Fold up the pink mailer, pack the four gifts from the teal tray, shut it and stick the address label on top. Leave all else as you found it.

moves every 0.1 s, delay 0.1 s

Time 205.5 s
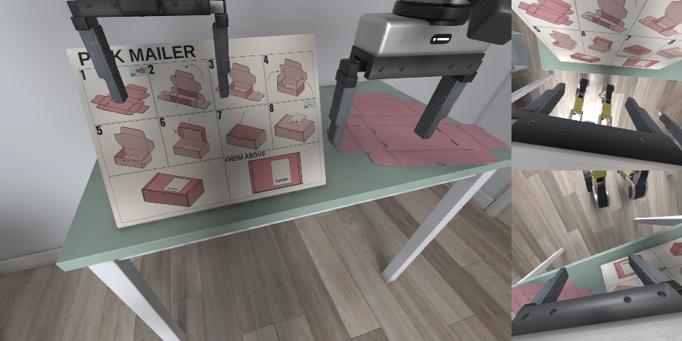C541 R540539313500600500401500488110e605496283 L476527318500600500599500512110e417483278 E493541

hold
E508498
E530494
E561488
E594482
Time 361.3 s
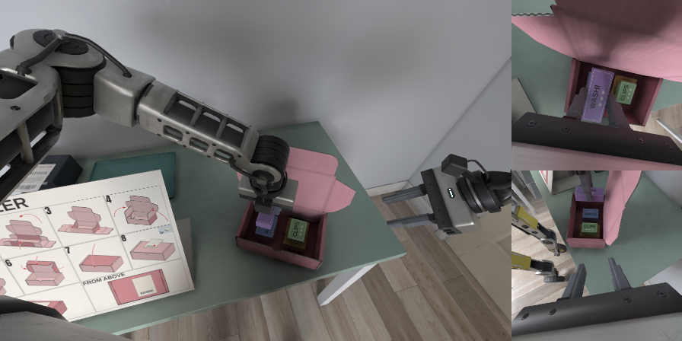C549 R570604311439577519509483598040e624552232 L509619322505598517596500471035e441533321 E512550

L500500500500500500500
hold
L500500500500500500497
L500509500500500500497
L500524500
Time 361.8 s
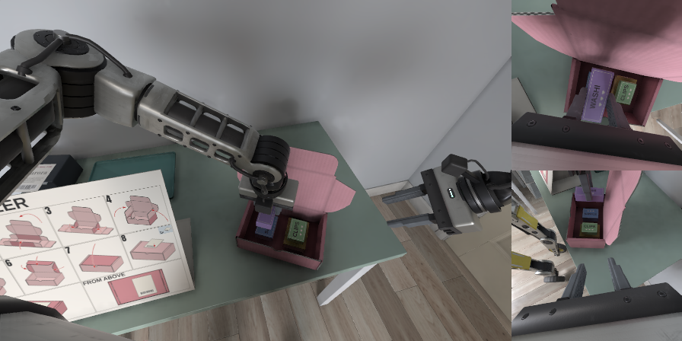C549 R570604311439577519509483598040e624552232 L509620323505598517596500471035e441534321 E512550

L500533500
L500532500
L499525500
L500518499500500500497
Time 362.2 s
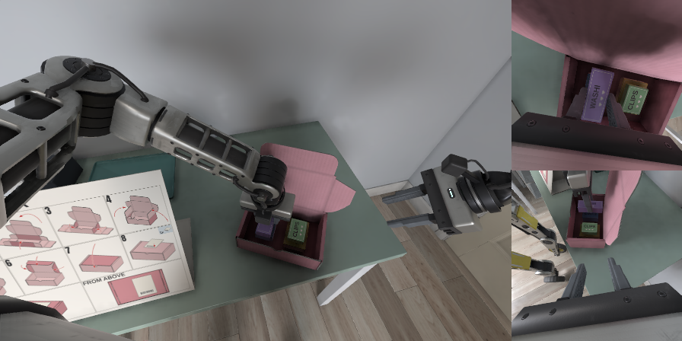C549 R570604311439577519509483598040e624552232 L508633322505599516596500471035e444542320 E512550

L500511500500500500510
L500504500500500500507
hold
hold
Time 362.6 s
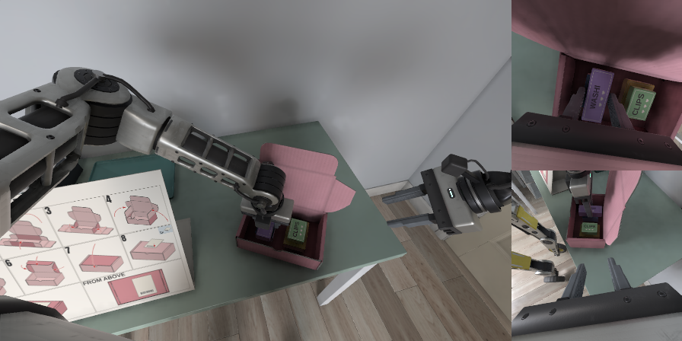C549 R570604311439577519509483598040e624552232 L509636322505599516596500471042e445544319 E512550

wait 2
R497503506496503507500 L497474501500497498500
R495505512493506514500 L494450502498492496497
R493506515492507517500 L487454505496482490500
R493506515492506517500 L479471507494473485497
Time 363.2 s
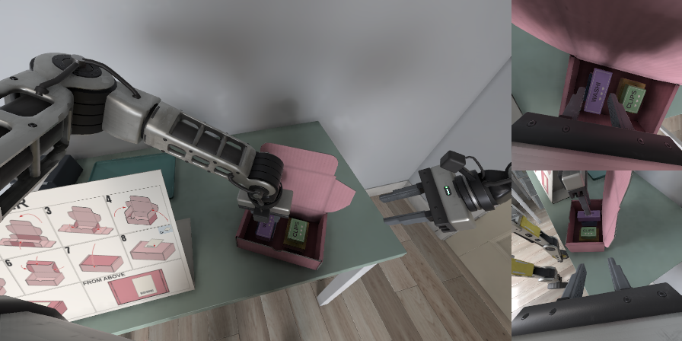C549 R568606314430569518516491598040e622557236 L507623323508598516598495479039e435536320 E512550

R493506515492506516500 L476481508492468482500
R494506515492507516500 L476485509492468482497
R495506515492507516500 L477487510490468483500
R495505514492506515500 L477488513487469484497
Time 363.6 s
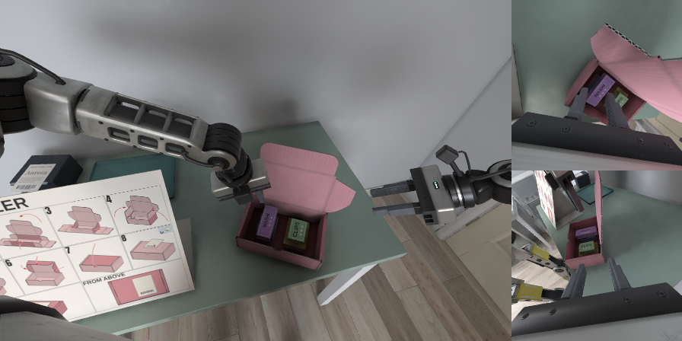C549 R566608321416552518526509596040e616565242 L497615327527595513592471526033e412537312 E512550

R497503509495504510500 L479491515482471486500
L482494517477474488497
L485496519473477490500
L487497519470480491497
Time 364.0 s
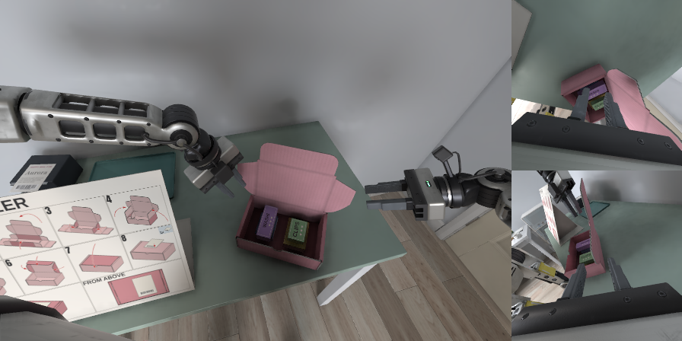C549 R565609324412543519529518594040e614567244 L488611334542591500565470570027e403538306 E512550

L488496520469481491500
L489496520470482490497
L491497520472483491500
L494498521475485492497
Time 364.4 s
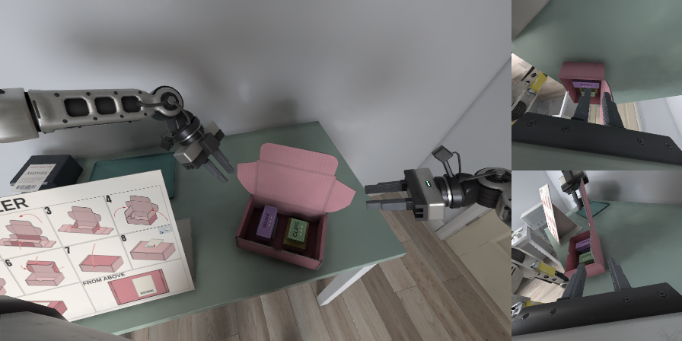C549 R565609324412543519529517594040e614567244 L483609343557578475540500592021e406543307 E512550

L501503525483490493500
L507508527492495495497
L507507518498498497500
hold
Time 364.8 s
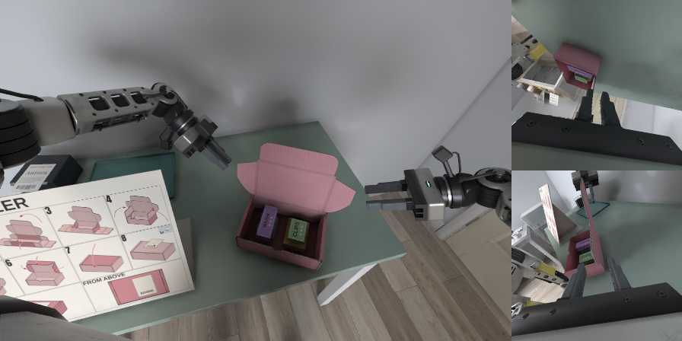C549 R565609324412543519529517594040e614567243 L484611353568566467529518594015e417549311 E512550

hold
hold
R483503506499500502496 L509503500499499499500
R466506512499500504494 L518506498497499497500
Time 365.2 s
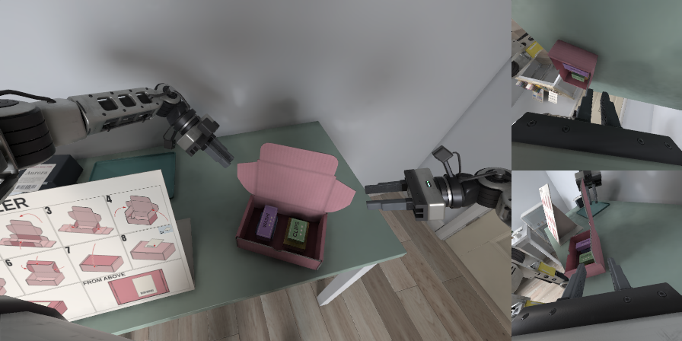C549 R564609324412543519529517594040e613568245 L484611354568566468528517594015e417550311 E512550

R460506513499500504500 L522507498497499496500
R463504511500500503500 L520506498497499497500
R464504510 L513503498498499498500
R467504509501501502500
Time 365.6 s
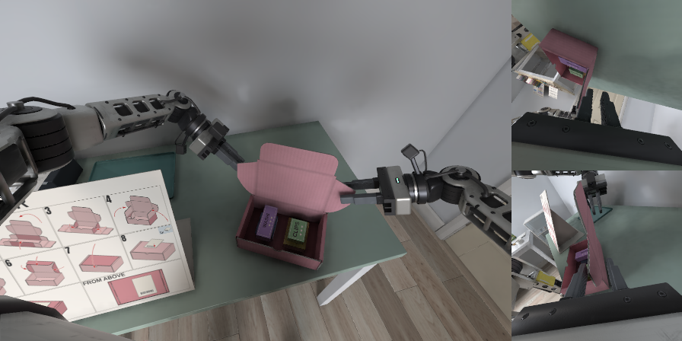C549 R547612329409538518527520594034e606573251 L493614352572561465528520594015e423553312 E512550

R480501506
R493501501500500501497
R500500500 L500500500
hold
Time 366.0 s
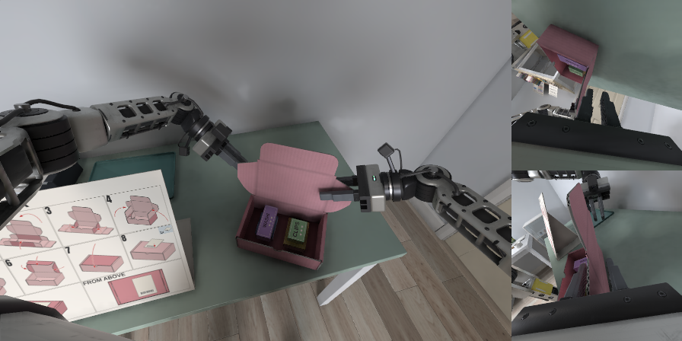C549 R540612331409536519527520594031e604575252 L493614352572560466528520594015e423553312 E512550

R501500500500500500469
hold
hold
hold
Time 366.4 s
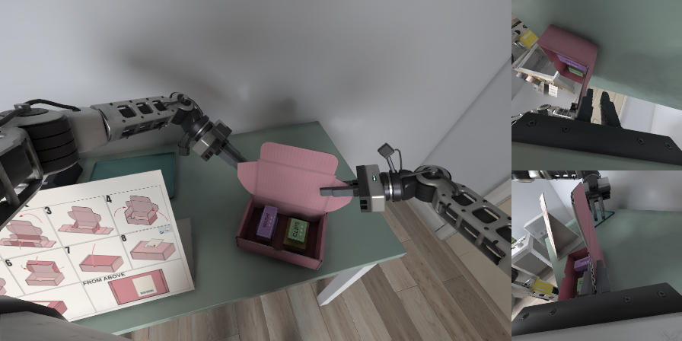C549 R540612331409536519527520594002e604575252 L493614352572560466528520594015e423553312 E512550

L500500498500500500507
R500500500 L501498487e486494497
L502496475500500500513
L508495474
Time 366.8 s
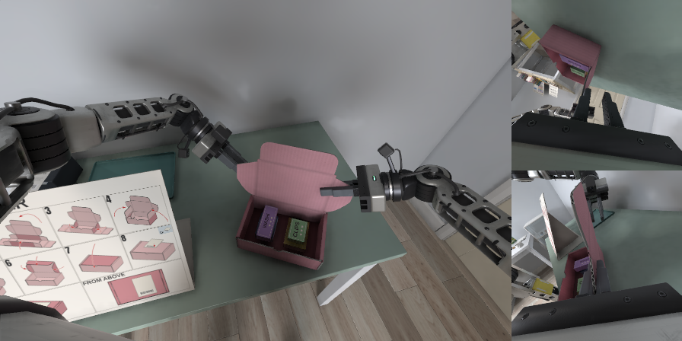C549 R540612331408536518526520595002e604575252 L493613347572561466527520594035e417551311 E512550

L517496479500500500497
L527498485
R498500501500501500500 L532499489500500499484
L530500495
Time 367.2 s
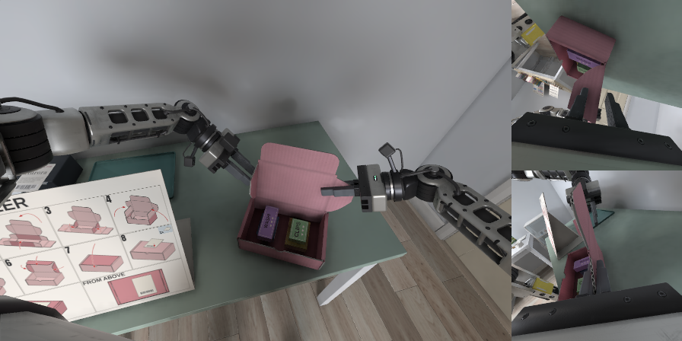C549 R541612331409537519527520594002e604574252 L502612341572561467527520594017e417551311 E512550

L527500498
L518500500
hold
hold
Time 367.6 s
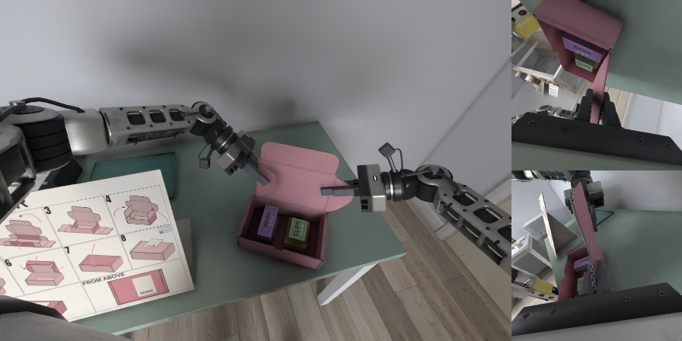C549 R541612332409536519528520594002e604575252 L509612340572560466528520594016e421552312 E512550

hold
L500501501500500500484
hold
hold
hold
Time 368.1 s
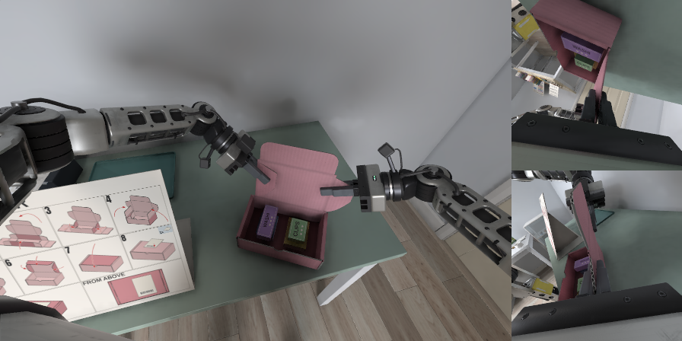C549 R540612331409537519527520594002e604575252 L509612340572560465529520594006e422552312 E512550

hold
hold
R500500500500500500514
hold
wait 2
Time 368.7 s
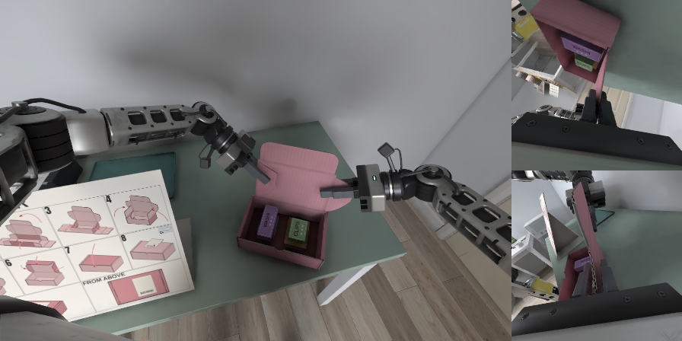C549 R540612331409536519527520594016e604575252 L509612340572560466528520594006e422553312 E512550

R511500497
R531500492
R545500489
R549500488500499500500
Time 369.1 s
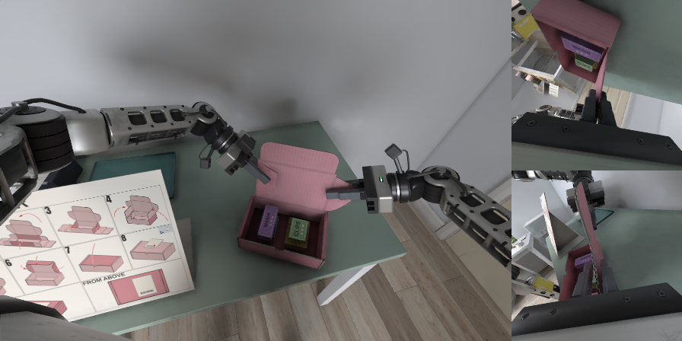C549 R549612329409537519528520594016e608573249 L509612340572560466528520594006e422553312 E512550

R541499489
R528499493
R515500498
R508500502
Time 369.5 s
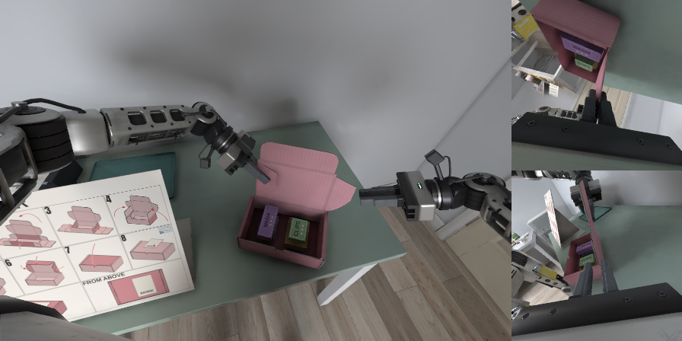C549 R564612325409537518527520594016e611570247 L509612340572560466528520594006e422553312 E512550

R505502508500500500497
R504505516500500500497
R501505518
R497503514
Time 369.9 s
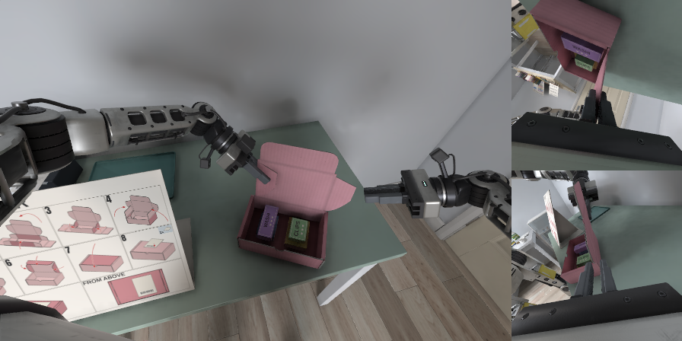C549 R566613330409536518527520594013e607571253 L509612340572560466528520594006e422553312 E512550

R489502509
R478502506
R473500499500500500509
R476497485
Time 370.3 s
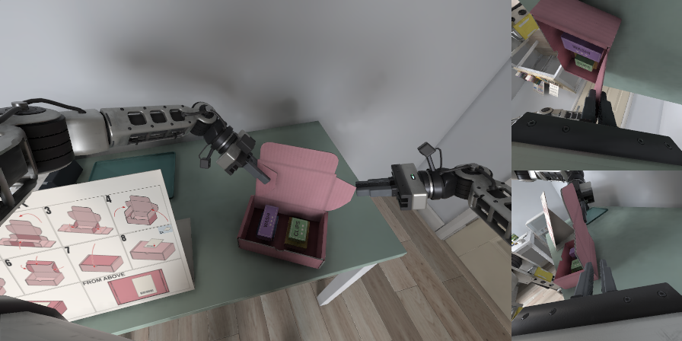C549 R560614333409536518526520594013e605572254 L509612340572560466528520594006e422553312 E512550

R480496480500501500517
R478496486e508499487
R473498496500500500497e500500499
R469499504e493504507
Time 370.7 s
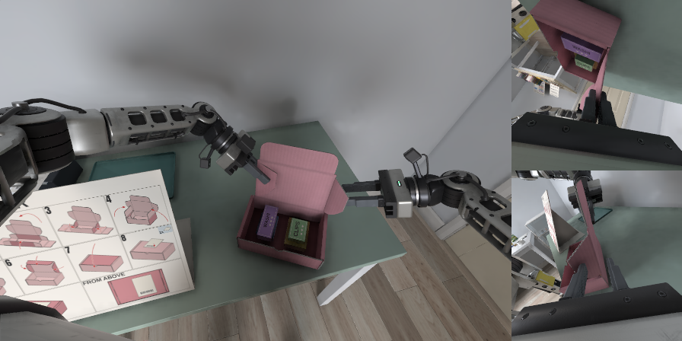C549 R550613327409537519527520594036e608572249 L509613340572560465529520594006e422553312 E512550

R470500509500500500483
R475500512
R481500511
R491501506
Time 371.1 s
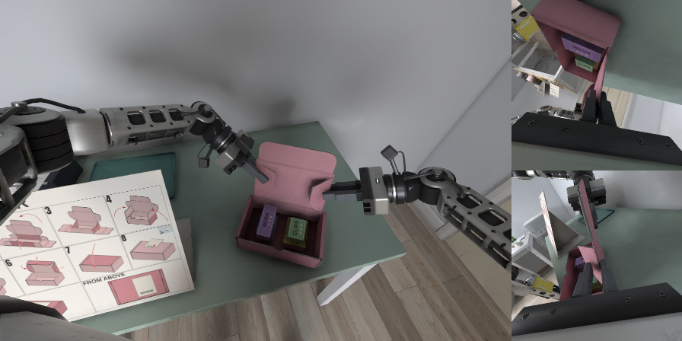C549 R539613331409537519527520594016e604574253 L509613340572560466528520594006e422552312 E512550

R498501502
hold
L501500499
R500500501500500500484
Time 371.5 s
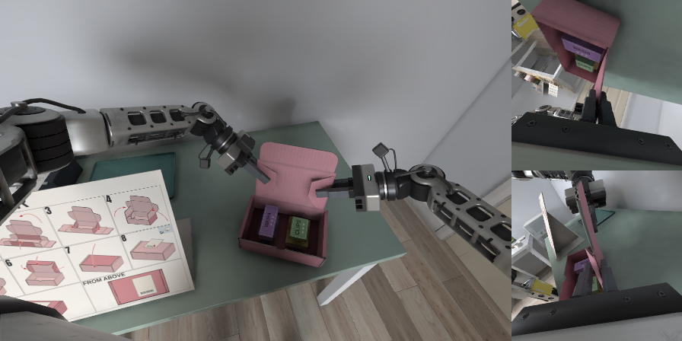C549 R538613332409537518527520594016e603575253 L509613340572560466528520594006e422553312 E512550

hold
R500500501
hold
L500500499500498500514
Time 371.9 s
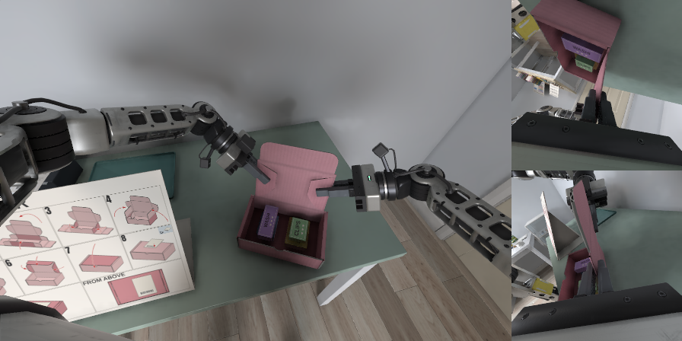C549 R538613332408536517526520595006e603575254 L509613340572560465529520594006e422552312 E512550

L499499497
L491499497500498500520
L476498500500499501500
L466497506500500502504
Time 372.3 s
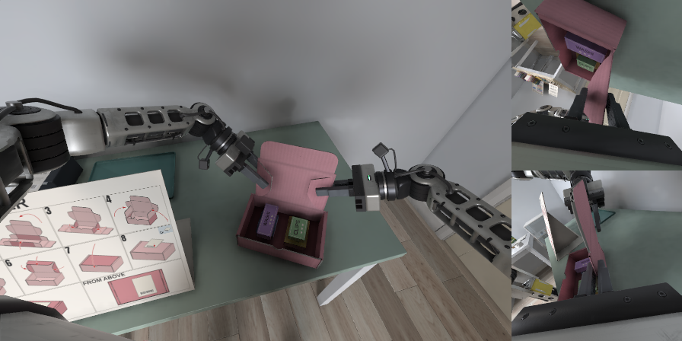C549 R538613332409536518527520594006e603575254 L506612339572560467527520594035e417552311 E512550

L465495510501501502500
L473492513501501502503
L486489513500500502500
L497480518500500502505
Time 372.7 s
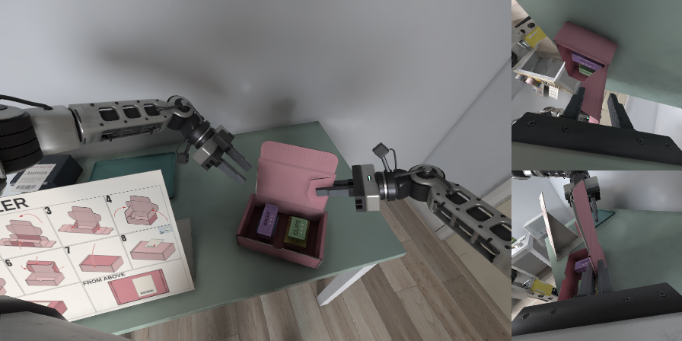C549 R538613332409536518527519594006e603575254 L494609344570563467527520594042e413549310 E512550

L503468527501501502500
L507466530504500505504e518476516
L510473524507500510500e516473513
L511482516511500513500
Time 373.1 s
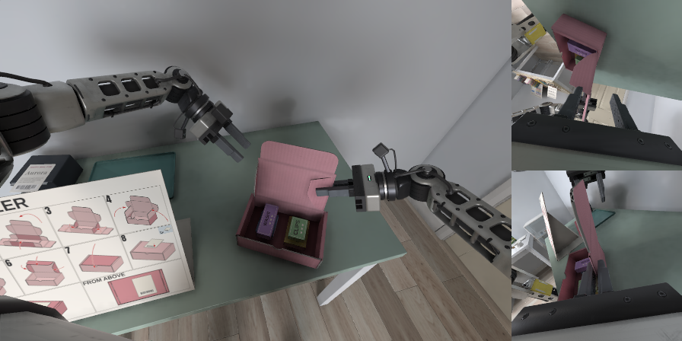C549 R538613332409536518527520594006e603575253 L495597354566568469526518595051e419539315 E512550

L512489510512500514500
L511494507513499514500
L511496506513499515500
L510496505513500515503
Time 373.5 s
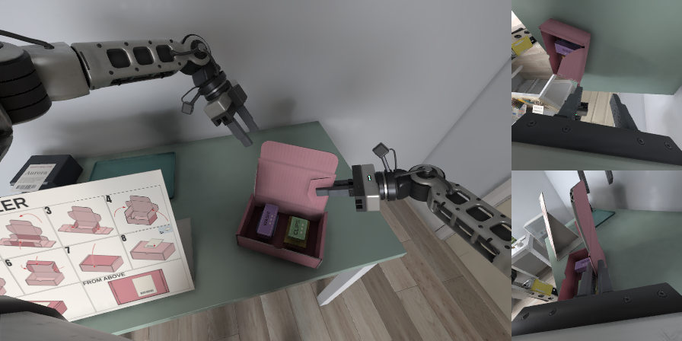C549 R538613332409536518527520594006e603575254 L500593359550585484523505597051e424530318 E512550

L511496505513500514500
L510496505513500514504
L511496505513499514500
L512495505513499514500
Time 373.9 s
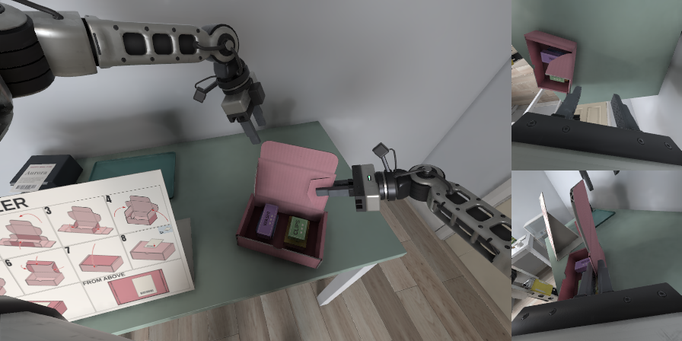C549 R538613332409536518527519594006e603575254 L505591361531595501523491597055e432522320 E512550

L513495504513500514500
L519495501513500513500
L528495496513499511503
L538496490511499507500
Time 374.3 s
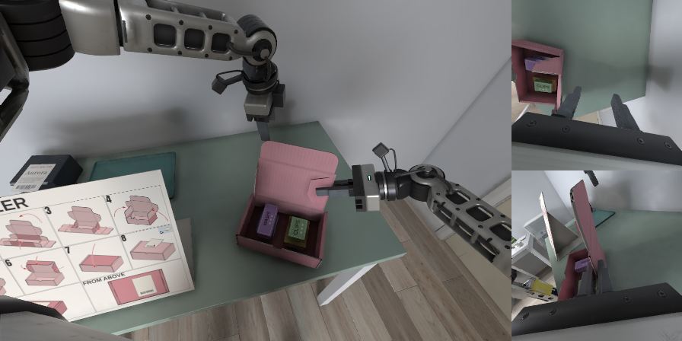C549 R538613332409536518527519594006e603575254 L512589362512597520525477594058e445515320 E512550

L545497484509500502500e542492497
L549499481507500499500e542496495
L551499480507500498500e542500493
L540499485505500498500e533501493
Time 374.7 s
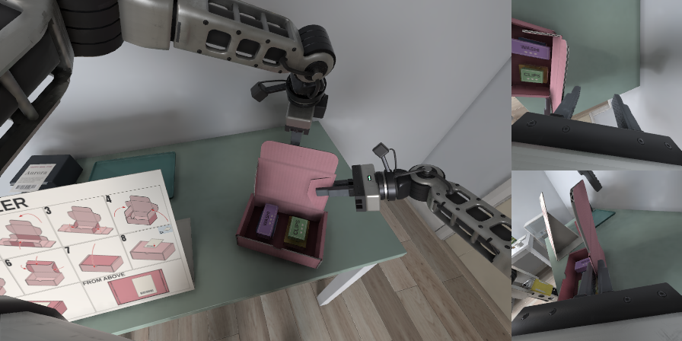C549 R538613332409536518527519594006e603575254 L532588355509594533526466591058e463513318 E512550

L520499492
hold
hold
hold
